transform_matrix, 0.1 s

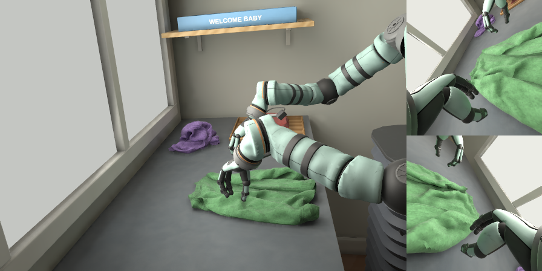R 552 -73 856, 1 0 -100, 83 55 1, 32, tips 13 17 105, 18 62 105, 4 62 105. L 549 194 857, 0 0 -100, -82 58 0, 32, tips 13 -17 104, 18 -62 105, 3 -62 106. Base. Camera 438 987 1290, 21 -92 -32, -98 -19 -9
right matrix: -0.553 0.833 0.005 0.552 0.833 0.553 0.003 -0.073 0.000 0.006 -1.000 0.856; gripper: 0.032; thumb: 0.013 0.017 0.105; index: 0.018 0.062 0.105; middle: 0.004 0.062 0.105
left matrix: -0.576 -0.817 -0.001 0.549 -0.817 0.576 0.002 0.194 -0.001 0.002 -1.000 0.857; gripper: 0.032; thumb: 0.013 -0.017 0.104; index: 0.018 -0.062 0.105; middle: 0.003 -0.062 0.106
base: 0.000 0.000 0.000

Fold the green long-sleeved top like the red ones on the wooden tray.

right matrix: -0.447 0.895 0.004 0.549 0.895 0.447 0.002 -0.067 0.000 0.005 -1.000 0.847
left matrix: -0.481 -0.877 -0.002 0.546 -0.877 0.481 0.000 0.189 0.001 0.002 -1.000 0.848; middle: 0.003 -0.062 0.105
